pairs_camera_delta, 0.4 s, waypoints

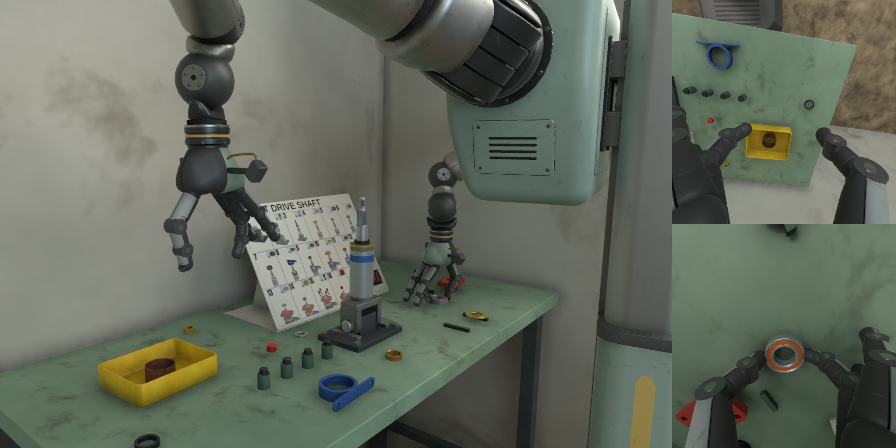R 269 187 1384, 0 99 17, -89 7 -46, 39, tips 0 -28 145, 23 87 140, 0 29 146, -23 87 141. L -172 40 739, 1 99 16, -59 13 -80, 74, tips 0 47 145, 23 -103 129, 0 -45 147, -23 -100 132. Base. Camera 423, 0 -99 -16

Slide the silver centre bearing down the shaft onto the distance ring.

R: position x=-12 y=-50 z=-22 rotation rx=+0.1 ry=+0.1 rz=+0.0 grip=-15 thumb thumb_x=+0 thumb_y=+17 thumb_z=-5 index index_x=+0 index_y=-10 index_z=+5 middle middle_x=+0 middle_y=-26 middle_z=-9 ring ring_x=+0 ring_y=-7 ring_z=+3 | L: position x=-1 y=+0 z=+0 rotation rx=+0.0 ry=+0.3 rz=+0.2 grip=+1 thumb thumb_x=+0 thumb_y=+0 thumb_z=+0 index index_x=+0 index_y=+0 index_z=+1 middle middle_x=+0 middle_y=-1 middle_z=+0 ring ring_x=+0 ring_y=-3 ring_z=-2 | base forward=+0 left=+1 turn_left=+0.0
